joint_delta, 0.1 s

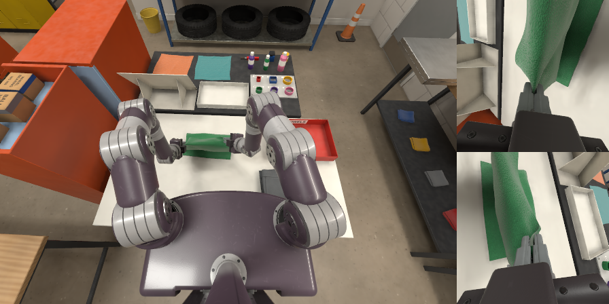R joints -16 74 15 94 -23 -51 -58, 505 9 172, 57 48 -67, 79 -7 61, 7. L joints 15 67 34 88 -19 -51 -94, 496 251 147, 68 -7 -73, -73 8 -68, 5. Torso joints 960. Base. Head 0 63. Camera 7 1 1016, 45 0 -89, 0 -100 0

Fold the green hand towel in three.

R493511508498507492500499 L509514508495497490492495
